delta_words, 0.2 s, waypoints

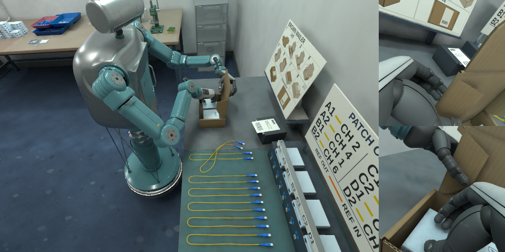R 57 760 906, 5 92 38, 99 -8 8, 29, tips 15 25 124, 21 69 125, 4 68 125. L 155 706 905, -32 37 -87, -95 -18 27, 42, tips 16 -19 124, 21 -75 125, 4 -76 126. Base. Camera 1621, -5 73 68, 100 7 0

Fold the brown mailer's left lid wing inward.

R left 1 down 9 near 1 tipleft 1 open 8t498496500i500500500m499509503 L left 21 away 22 tipaway 0 close 4t500497500i500500500m500500500 B500500500
